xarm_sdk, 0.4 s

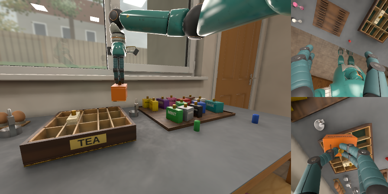R 575 -331 203, 1 -1 -100, -79 61 -2, 3, tips 0 -10 145, 12 8 146, -12 12 147. L 486 145 416, 0 0 -100, 0 -100 0, 126, tips 0 75 145, 12 -74 147, -12 -74 147. Base. Head -46 9. Camera 165 -67 205, 69 -71 -16, -72 -70 0
right.set_servo_cartesian([575.3, -330.7, 202.9, -179.0, 0.1, -127.4])
right.set_gripper_position(17)
right.move_thumb(0.0, -9.9, 145.1)
right.move_index(11.5, 7.5, 146.2)
right.move_middle(-11.5, 11.9, 146.6)
left.set_servo_cartesian([485.8, 144.8, 415.8, -179.9, 0.1, 0.1])
left.set_gripper_position(850)
left.move_thumb(0.0, 75.1, 145.4)
left.move_index(11.5, -74.1, 146.5)
left.move_middle(-11.5, -74.1, 146.5)
base.move(0.0, 0.0, 0.0)
head.move(-45.9, 9.2)

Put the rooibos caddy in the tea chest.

right.set_servo_cartesian([604.0, -236.4, 202.0, -177.9, 0.6, -114.3])
right.set_gripper_position(0)
right.move_thumb(0.0, -0.4, 140.8)
right.move_index(11.5, 3.4, 144.7)
right.move_middle(-11.5, 2.0, 142.6)
left.set_servo_cartesian([485.6, 144.9, 415.6, -180.0, 0.1, 0.1])
